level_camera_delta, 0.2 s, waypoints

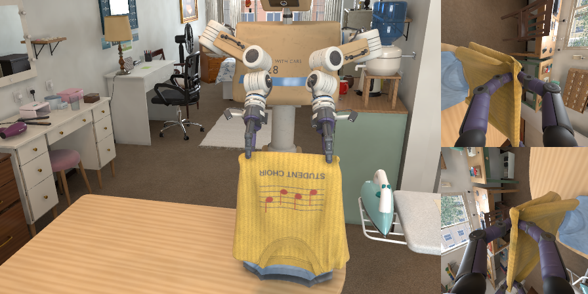R 64 419 975, -16 70 -70, 15 72 68, 1, tips 0 -10 143, 0 8 144. L 269 417 927, -4 69 -72, -16 -72 -68, 2, tips 0 11 144, 0 -8 144. Base. Camera 831, -1 37 93, 100 3 0

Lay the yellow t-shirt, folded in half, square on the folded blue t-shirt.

R500500500500500500499t500522488i500469480 L501500500500500500498t500477487i500532479 B500500500
